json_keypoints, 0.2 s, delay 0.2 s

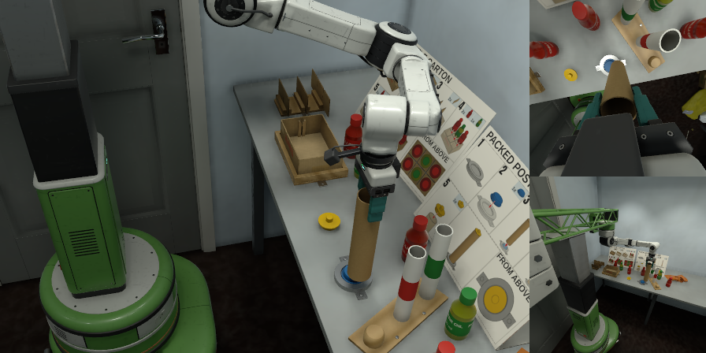R 539 -415 264, 1 0 -100, 1 -100 0, 53. Base. Camera 137 -1266 1148, 16 73 -66, 98 -20 1
{"arm": {"points": [537.9, -414.2, 383.5, 538.6, -378.1, 263.4, 539.1, -451.0, 263.6]}, "base": [0.0, 0.0, 0.000]}

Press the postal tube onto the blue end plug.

{"arm": {"points": [540.8, -385.7, 363.4, 541.0, -354.0, 243.5, 541.4, -417.0, 243.4]}, "base": [0.0, 0.1, 0.000]}
